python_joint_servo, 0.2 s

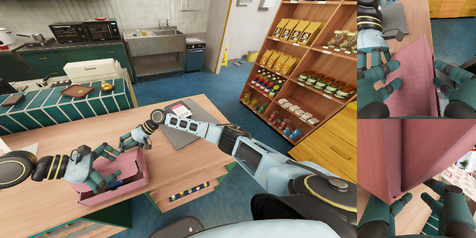R joints 55 19 -66 78 102 -58 -61, 476 106 906, -13 83 -55, -9 54 84, 17, tips 19 -17 131, 19 16 131, -19 16 131, -19 -16 131. L joints 30 74 -36 132 109 -56 42, 363 109 987, 5 -77 -64, -100 -2 -6, 52, tips 19 34 117, 19 -34 117, -19 -34 117, -19 38 119. Torso joints 685. Base. Head -20 45. Camera 128 -26 1387, 66 -24 -71, -34 -94 0
right.servo_j([0.953, 0.325, -1.144, 1.361, 1.786, -1.010, -1.071])
right.gripper.move(0.017)
right.move_thumb(0.019, -0.017, 0.131)
right.move_index(0.019, 0.016, 0.131)
right.move_middle(-0.019, 0.016, 0.131)
right.move_ring(-0.019, -0.016, 0.131)
left.servo_j([0.528, 1.284, -0.630, 2.311, 1.895, -0.984, 0.731])
left.gripper.move(0.052)
left.move_thumb(0.019, 0.034, 0.117)
left.move_index(0.019, -0.034, 0.117)
left.move_middle(-0.019, -0.034, 0.117)
left.move_ring(-0.019, 0.038, 0.119)
torso.move(0.685)
base.move(0.000, 0.000, 0.000)
head.move(-0.343, 0.786)

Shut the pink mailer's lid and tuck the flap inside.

right.servo_j([0.954, 0.322, -1.144, 1.355, 1.788, -1.012, -1.074])
right.move_index(0.019, 0.017, 0.131)
right.move_middle(-0.019, 0.017, 0.131)
left.servo_j([0.504, 1.300, -0.635, 2.326, 1.868, -0.948, 0.709])
left.move_middle(-0.019, -0.034, 0.118)
left.move_ring(-0.019, 0.033, 0.116)
